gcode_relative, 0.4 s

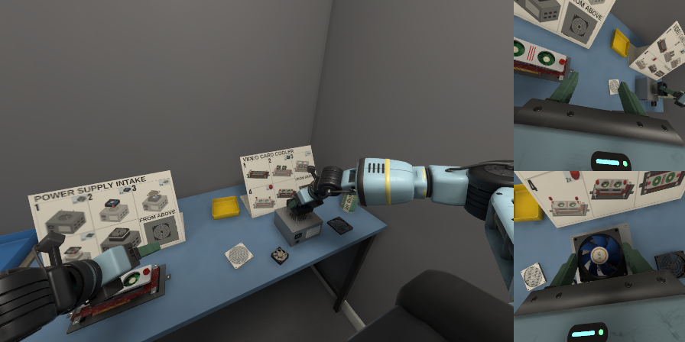R 551 -420 154, 57 0 -82, 0 -100 0, 79. L 465 112 233, 68 -37 -63, -8 -90 44, 73. Base. Camera 121 -37 602, 80 -36 -48, -40 -91 0

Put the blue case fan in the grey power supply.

T1 G91 G1 X0.7 Y-0.3 Z-11.5 A0.0 B0.2 C0.0 S69.4
